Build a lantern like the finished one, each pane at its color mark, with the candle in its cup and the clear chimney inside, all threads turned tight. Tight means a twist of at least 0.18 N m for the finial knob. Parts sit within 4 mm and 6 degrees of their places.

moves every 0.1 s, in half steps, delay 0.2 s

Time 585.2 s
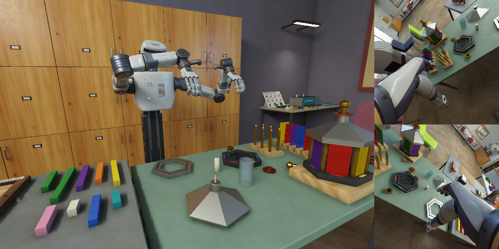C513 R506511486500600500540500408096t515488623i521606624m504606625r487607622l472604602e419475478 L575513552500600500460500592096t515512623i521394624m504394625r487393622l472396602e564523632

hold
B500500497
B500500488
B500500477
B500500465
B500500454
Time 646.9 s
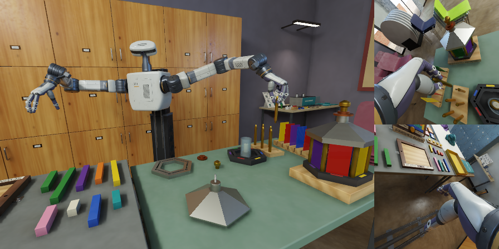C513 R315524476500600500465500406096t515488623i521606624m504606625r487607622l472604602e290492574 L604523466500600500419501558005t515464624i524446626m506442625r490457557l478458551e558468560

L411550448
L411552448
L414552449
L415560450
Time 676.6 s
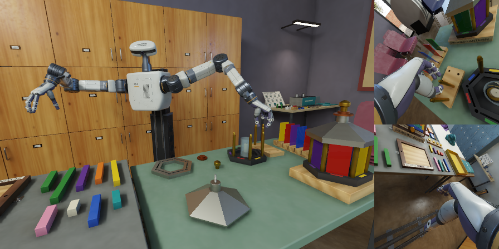C513 R315524476500600500465500406096t515488623i521606624m504606625r487607622l472604602e290492574 L599557484500600500407500536022t515472624i524435626m506435625r490460566l479461559e557465561

L500528500t500497500i500506500m500505500
L500516500t500496500i500506500m500505500
Lt500496500i500506500m500505500
L500502500t500496500i499506499m500506499
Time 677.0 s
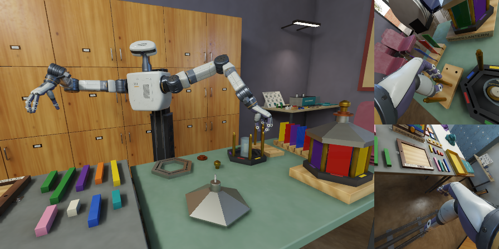C513 R315524476500600500465500406096t515488623i521606624m504606625r487607622l472604602e290492574 L599564484500600500407500536011t515468624i524443626m506442626r490460566l479461559e558468558

Lt500499500i499502499m500501499
Lt501494498i499503498m500502498r500500499l500500499
Lt501490496i499503498m500502498r500500497l501500497
Lt501491497i499504499m500503499
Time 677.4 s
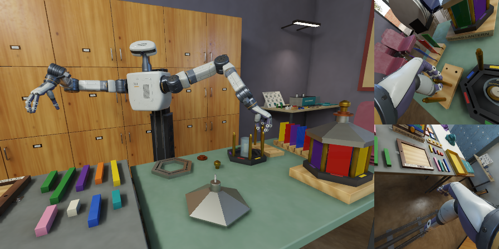C513 R315524476500600500465500406096t515488623i521606624m504606625r487607622l472604602e290492574 L599564484500600500407500536008t515467625i524446625m506444625r490460566l479461559e558468558

Li499505499m500504499r500500497
Lr500500497l501500497
hold
Lr500500497
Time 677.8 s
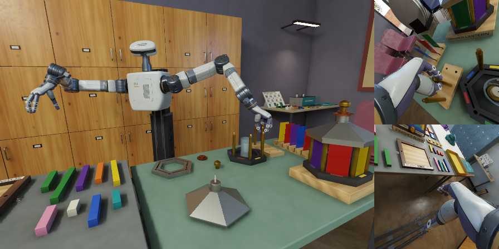C513 R315524476500600500465500406096t515488623i521606624m504606625r487607622l472604602e290492574 L599564484500600500407500536006t515466624i524446626m506444625r490460562l479461556e558468558

Lr500500497l500500498
hold
L500494500
L497470500r500499498l500499499
L490446498
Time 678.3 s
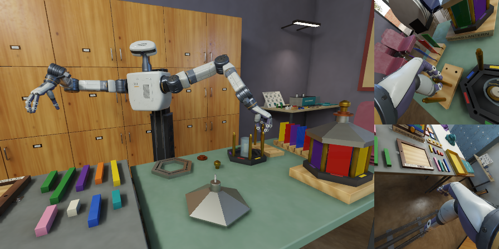C513 R315524476500600500465500406096t515488623i521606624m504606625r487607622l472604602e290492574 L599564484500600500407500536006t515466624i524446626m506444625r490460559l479461553e558468558

L458446495
L420460489r499499499l500499499
L393478483e497492508
L385488480
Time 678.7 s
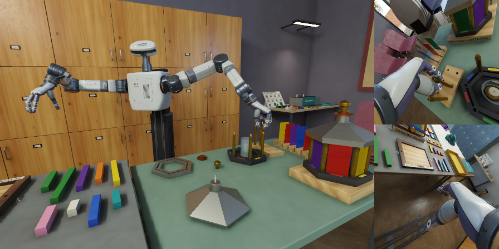C513 R315523476500600500465500406096t515488623i521606624m504606625r487607622l472604602e290492574 L594556483500600500407500536006t515466624i524446626m506444625r491460557l479460552e556464562

L382492479r500498499l500499499
L383494481
L386496481500500500500
L396504483
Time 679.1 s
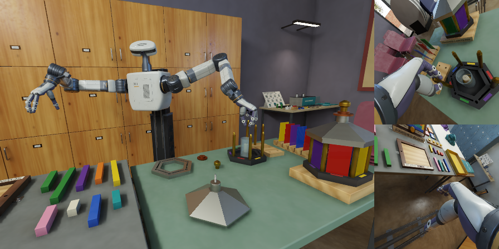C513 R315523476500600500465500406096t515488623i521606624m504606625r487607622l472604602e290492574 L572553479500600500407500536006t515466624i524446626m506444625r490458556l478459551e556464560

L430522488
L468538494
L493532498
L500516500
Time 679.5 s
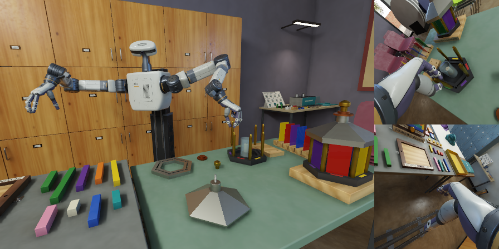C513 R315524476500600500465500406096t515488623i521606624m504606625r487607622l472604602e290492574 L555555476501600500407501536006t515466624i524446626m506444625r490457556l478458551e558468553

hold
hold
hold
L500500500
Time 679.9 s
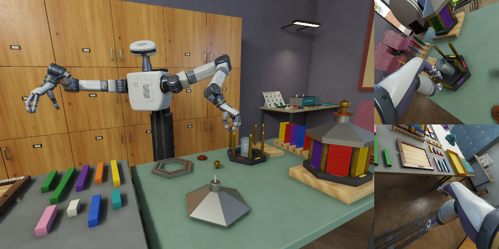C513 R315523476500600500465500406096t515488623i521606624m504606625r487607622l472604602e290492574 L555558476500600500407500536006t515466624i524446626m506444625r490457556l478458551e558469552

hold
hold
L500502500497500497500
L501504499496500493500
L501508499496500493500
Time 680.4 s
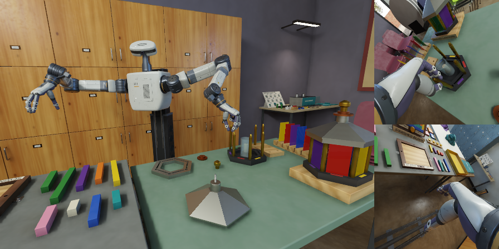C513 R315524476500600500465500406096t515488623i521606624m504606625r487607622l472604602e290492574 L555558476501600500407501536006t515466624i524446626m506444625r490457556l478458551e558469552

L500512500
L500518500
L500522500
L500518500
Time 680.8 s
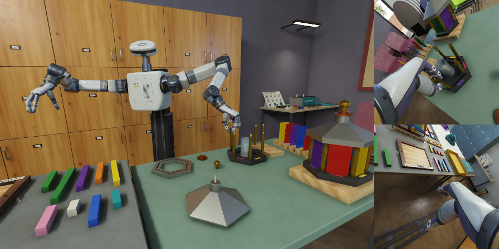C513 R315524476500600500465500406096t515488623i521606624m504606625r487607622l472604602e290492574 L555561476504600498407504536006t515466624i524446626m506444625r490457556l478458551e558470551

hold
hold
hold
hold
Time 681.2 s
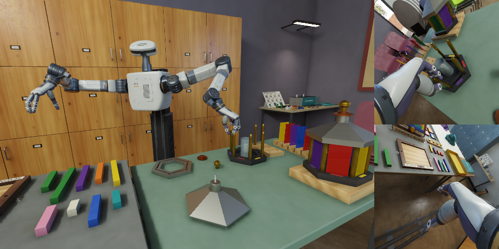C513 R315524476500600500465500406096t515488623i521606624m504606625r487607622l472604602e290492574 L555563476504600498407504536006t515466624i524446626m506444625r490457556l478458551e558471550

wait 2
Lt501496499i499502499m500502499
Lt500501500i500501500m500501500
Lt500502500i500498500m500498500
Lt500504500i500496500m500495500
Lt500510500i500485500m500487500r500501502l500501501
Li500485499r500503503l501502505
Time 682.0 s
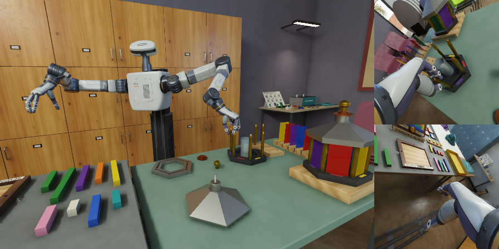C513 R315524476500600500465500406096t515488623i521606624m504606625r487607622l472604602e290492574 L555563476504600498407504536009t515468624i524445626m506443626r490457556l478458551e558471550

Lt500504500i499490499r500502506l500501504
Li499497500r500501504l501502504
Ll500501504
Li500501500r500500502l501501504
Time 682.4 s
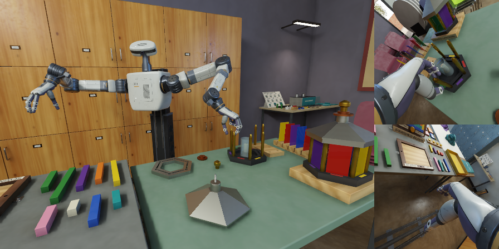C513 R315524476500600500465500406096t515488623i521606624m504606625r487607622l472604602e290492574 L555563476504600498407504536031t515477624i524431625m506431626r490460559l478460554e558471550

Lr500500502l500499503
Lr500500502l501500502
Lr500500502l500500501
Lr500500502
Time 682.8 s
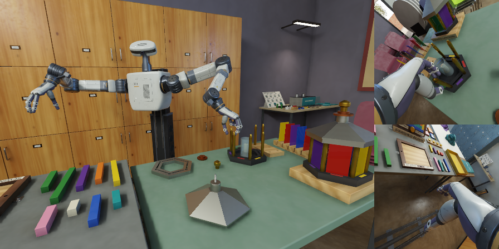C513 R315524476500600500465500406096t515488623i521606624m504606625r487607622l472604602e290492574 L555563476504600498407504536029t515475624i524431625m506431626r490460563l478461559e558471550

L500484500r500500502
L500454500
L504420502
L510396505500502500500
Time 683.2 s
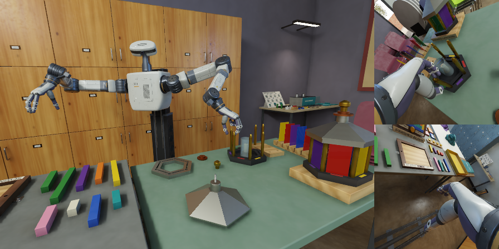C513 R315524476500600500465500406096t515488623i521606624m504606625r487607622l472604602e290492574 L555561476504600498407504536029t515475624i524431625m506431626r490460566l478461560e558469551

L530404516500510500500
L561428532501518501500e477460588
L587464543501524501500
L601494549501528501500
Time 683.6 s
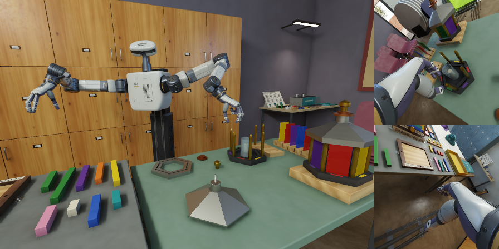C513 R315524476500600500465500406096t515488623i521606624m504606625r487607622l472604602e290492574 L559544478504600498408505539029t515475624i524431625m506431626r490460566l478461560e555461564

L606514553501530501500
L606520553501532501500
L606522553503532503500
L605522551501532501500e496506525
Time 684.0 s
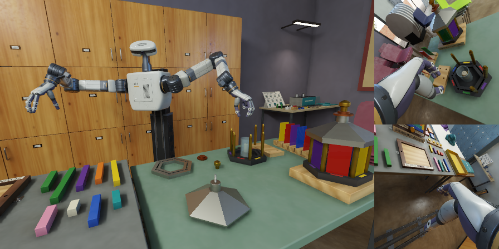C513 R315523476500600500465500406096t515488623i521606624m504606625r487607622l472604602e290492574 L578543487502600499417502556029t515475624i524431625m506431626r490460566l478461560e551458578

L605522551501530501500e504522523
L604522550500530500500e515554529
L584530540501524499500
L548542524501516499500
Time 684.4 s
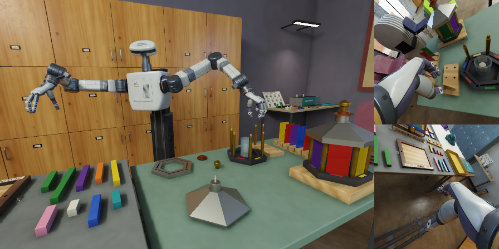C513 R315524476500600500465500406096t515488623i521606624m504606625r487607622l472604602e290492574 L598547498500600499430500571029t515475624i524431625m506431626r490460566l478461560e551463583

L516540509
L501524501
hold
L499500499500500500500
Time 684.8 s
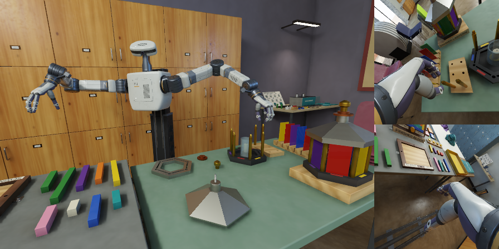C513 R315523476500600500465500406096t515488623i521606624m504606625r487607622l472604602e290492574 L607554502500600500437500578029t515475624i524431625m506431626r490460566l478461560e554470585

L500500500
hold
hold
hold
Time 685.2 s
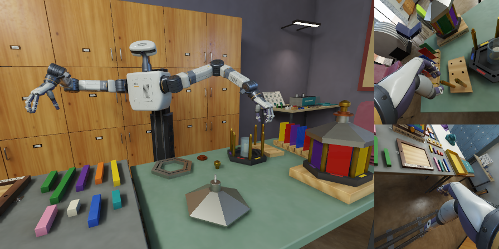C513 R315523476500600500465500406096t515488623i521606624m504606625r487607622l472604602e290492574 L607554502500600500437500578029t515475624i524431625m506431626r490460566l478461560e554470584

hold
L500514500t500496500i500504500m500506499
L501528501
L500538500t500496500i500504500m500506499
L501538499t500497500i500504500m500505500
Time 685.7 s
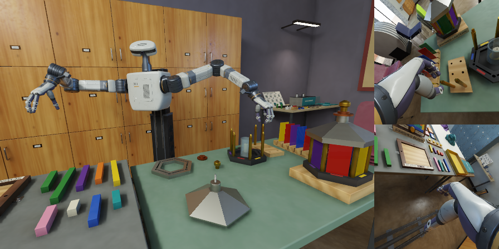C513 R315524476500600500465500406096t515488623i521606624m504606625r487607622l472604602e290492574 L607556502500600500437500578025t515473624i524433625m506434625r490460566l478461560e554471584

L501534501t500497500i500504500
L501530501t500497500i500504500m500504500
L500518500t500497500i500505500m500505500
L499508499t500496500i500504500
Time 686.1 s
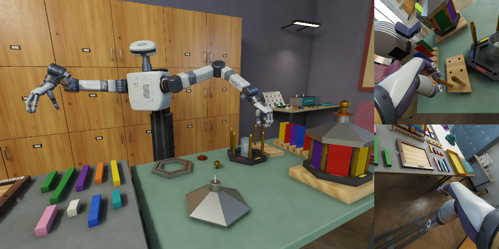C513 R315524476500600500465500406096t515488623i521606624m504606625r487607622l472604602e290492574 L607562502500600500437500578017t515470624i524438625m506439625r490460566l478461560e555473582

Lt500496500i500505500m500505500
Lt500501500i500505500m500505500
Lt500499500i500501500m500501500
Lt501494498i499501499m500501499r500500499l501500499
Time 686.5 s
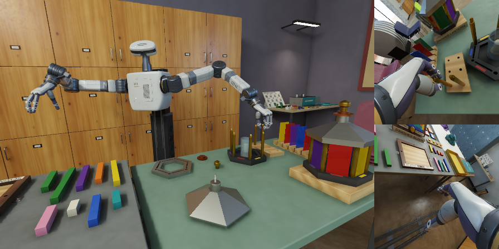C513 R315524476500600500465500406096t515488623i521606624m504606625r487607622l472604602e290492574 L607564502500600500437500578008t515467624i524443626m506445625r490460566l478461560e556473581

Lt501489497i499501499m500501498r500500497l501500497
hold
Li499505498m500504498r500500497l501500497
Lt500493498r500500497l501499497
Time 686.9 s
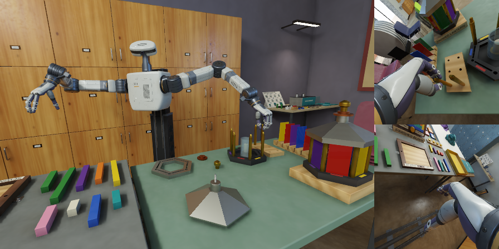C513 R315524476500600500465500406096t515488623i521606624m504606625r487607622l472604602e290492574 L607564502500600500437500578006t515465624i524443626m506445625r490460564l479461558e556473581

hold
Lr500500497l500500498
Lr500500497l500500498
L500494500
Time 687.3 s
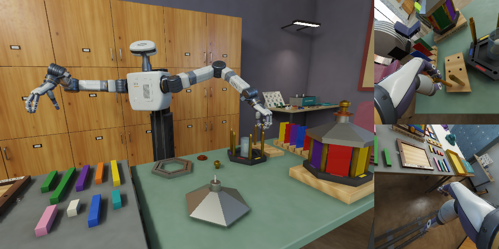C513 R315524476500600500465500406096t515488623i521606624m504606625r487607622l472604602e290492574 L607564502500600500437500578006t515465624i524443625m507445625r490460560l479460554e556473581

L500472500
L501442501r499499498l500499499
L501412501
L500396500
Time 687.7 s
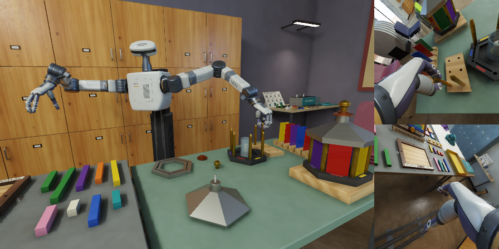C513 R315524476500600500465500406096t515488623i521606624m504606625r487607622l472604602e290492574 L607559502500600500437500578006t515465624i524443625m507445625r490460558l479460552e555472583

L500388500r500499499l500499499
L499390499
L492390497
L482398492r500498499
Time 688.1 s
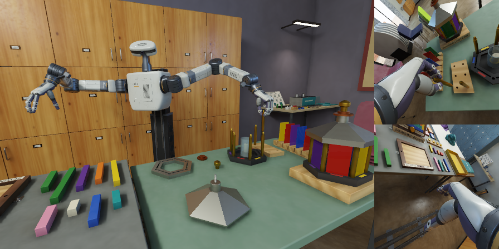C513 R315524476500600500465500406096t515488623i521606624m504606625r487607622l472604602e290492574 L607539502500600500437500578006t515465624i524443625m507445625r490459557l478459551e551466588

L461426481
L439462471
L423506462
L417538459
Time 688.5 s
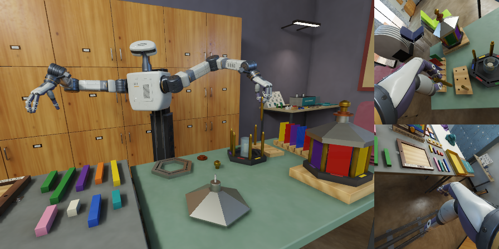C513 R315523476500600500465500406096t515488623i521606624m504606625r487607622l472604602e290492574 L600524499500600500437500578006t515465624i524443625m507445625r490457556l478459551e547459589

L416558457
L417564459
L423572462
L430580466
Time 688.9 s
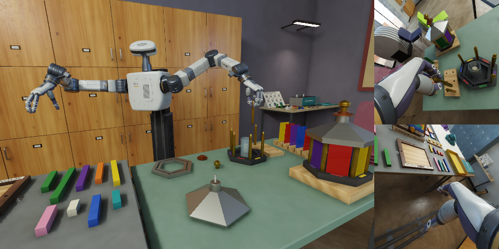C513 R315524476500600500465500406096t515488623i521606624m504606625r487607622l472604602e290492574 L585533491500600500437500578006t515465624i524443625m507445625r490457556l478459551e546452582

L448590474
L463596482
L484584491
L493564495
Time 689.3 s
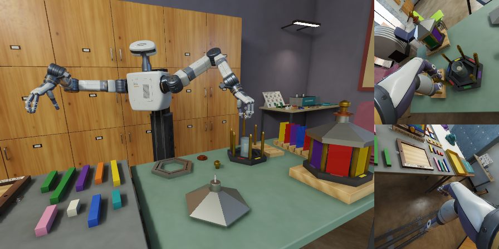C513 R315524476500600500465500406096t515488623i521606624m504606625r487607622l472604602e290492574 L573550485500600500437500578006t515465624i524443625m507445625r490457556l478459551e550456573

L499534499
L499514501
hold
hold
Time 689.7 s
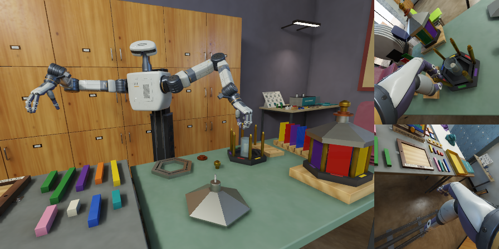C513 R315523476500600500465500406096t515488623i521606624m504606625r487607622l472604602e290492574 L572558485500600500437500578006t515465624i524443625m507445625r490457556l478459551e554462572

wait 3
L501500499499500499500
L504504499
L503508500
L503512500
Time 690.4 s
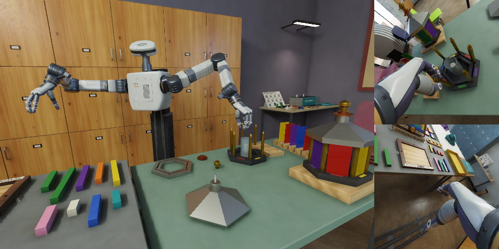C513 R315524476500600500465500406096t515488623i521606624m504606625r487607622l472604602e290492574 L573558485500600500437501578006t515465624i524443625m507445625r490457556l478459551e554463572

L500518500
L500524500
L499518499
L500508500
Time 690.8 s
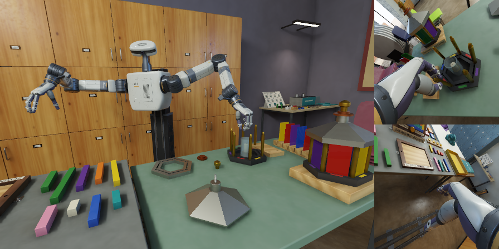C513 R315524476500600500465500406096t515488623i521606624m504606625r487607622l472604602e290492574 L573561485501600499437501578006t515465624i524443625m507445625r490457556l478459551e555465571

hold
hold
hold
L500500500
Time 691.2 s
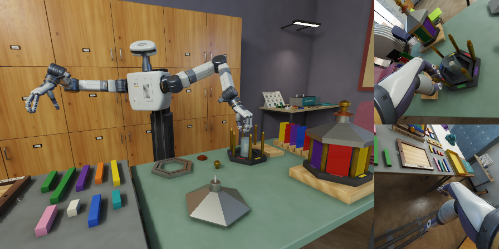C513 R315524476500600500465500406096t515488623i521606624m504606625r487607622l472604602e290492574 L573563485501600499437501578006t515465624i524443625m507445625r490457556l478459551e556466571

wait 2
Lt500496499i500502499m500502499
Lt501500500i500501500m500501500
Lt500502500i500498500m500498500
Lt500504500i500496500m500496500
Lt499510500i501489500m500486500r500501502l500501501
Li500490500m500487500r500503503l501503503
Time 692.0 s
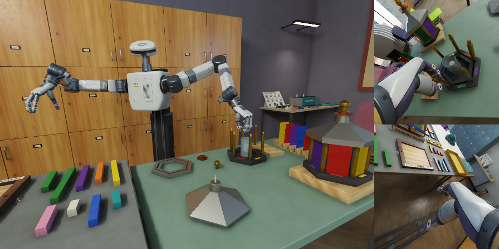C513 R315524476500600500465500406096t515488623i521606624m504606625r487607622l472604602e290492574 L573563485501600499437501578010t515467624i524441625m507443625r490457556l478459551e556466571

Lt500505500m500491500r500502506l501502505
Lr500501504
Ll500500502
Lr500500502l500500502
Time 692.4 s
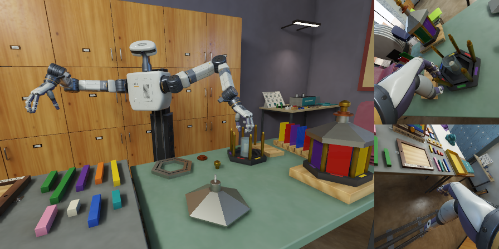C513 R315524476500600500465500406096t515488623i521606624m504606625r487607622l472604602e290492574 L573563485501600499437501578029t515475624i524431625m507431625r490459561l479461555e556466571

Lm499500500
Lr500500502
Lr500500502l501500502
Lr500500502
L500486500r500500502l500500502
L500462500
L501434501
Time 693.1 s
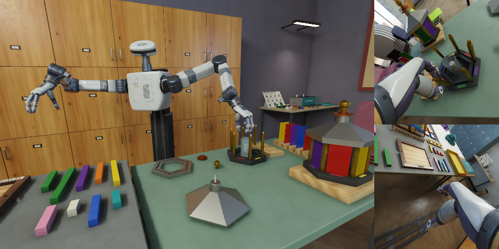C513 R315524476500600500465500406096t515488623i521606624m504606625r487607622l472604602e290492574 L573563485501600499437501578029t515475624i524431625m506431625r490459565l479461559e555465571

L504412504
L520416514
L548436530e464446519
L573464542e475470520
